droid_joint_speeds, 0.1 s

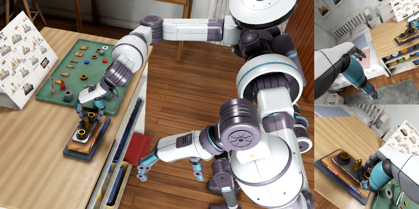R joints 116 8 -82 91 46 -90 78, 778 207 925, 0 0 -100, 100 2 0, 37, tips 22 28 153, 33 87 154, 10 85 154. L joints 15 78 72 104 87 -108 3, 451 679 1229, 1 0 -100, -100 0 -1, 119, tips 21 14 152, 30 -130 154, 6 -130 154. Torso joints 351. Camera 505 1171 1927, 0 -73 -68, -100 -6 6

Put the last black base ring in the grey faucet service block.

[0.00, 0.00, 0.00, 0.00, 0.00, 0.00, 0.00, 0.69, -0.009, -0.011, 0.000, -0.001, 0.021, 0.000, 0.000, 0.020, 0.000, 0.00, 0.00, 0.00, 0.00, 0.00, 0.00, 0.00, 0.00, 0.000, 0.000, 0.000, 0.000, 0.000, 0.000, 0.000, 0.000, 0.000, 0.000]
